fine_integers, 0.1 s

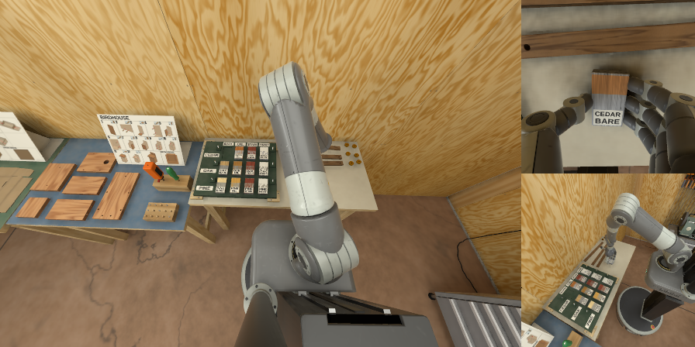R 499 -85 28, 0 0 -100, -10 -99 0, 44, tips 0 -34 175, 30 34 177, 0 34 178, -30 34 178. Base. Camera 7 157 879, 50 1 -87, 1 -100 0
49921,-8454,2805,-31350,1600,45,4436,0,-3370,17518,3034,3414,17742,0,3396,17756,-3034,3380,17774,0,0,0

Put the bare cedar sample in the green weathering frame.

49926,-8444,4559,-31348,1596,45,2959,0,-1623,17019,3034,2312,17526,0,2262,17519,-3034,2223,17503,-1,0,-4
